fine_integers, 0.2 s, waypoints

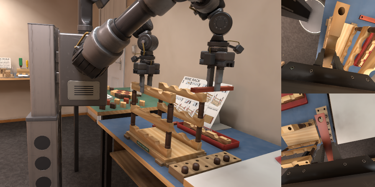R 479 -349 325, 0 0 -100, 28 -96 0, 23. L 313 -68 262, 0 0 -100, 96 28 0, 24. Base. Camera 44 -1050 439, 24 95 -19, 97 -24 5
47858,-34897,32528,-31095,-4366,14,2300,31345,-6846,26237,18911,25079,-30,2375,0,0,0

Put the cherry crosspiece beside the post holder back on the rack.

47855,-34894,32539,-31094,-4353,20,0,31340,-6765,25724,18897,25061,-52,0,2,0,0
